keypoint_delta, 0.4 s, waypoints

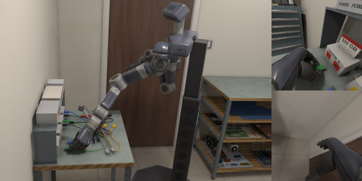R 33 700 2128, 0 100 0, -95 0 30, 96, tips 15 -12 123, 21 106 124, 4 106 125, -13 107 122, -28 104 102. L -278 812 1227, -64 76 -5, -8 0 100, 4, tips 16 -33 124, 16 -60 126, 7 -44 65, -9 -41 57, -21 -40 52. Base. Camera 834, 3 36 93, 100 -8 0

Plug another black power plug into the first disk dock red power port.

R500500501500500499500500499 L507469495504500455513500466t500494498i500507498m500499499r499499500l500499499 B500500500
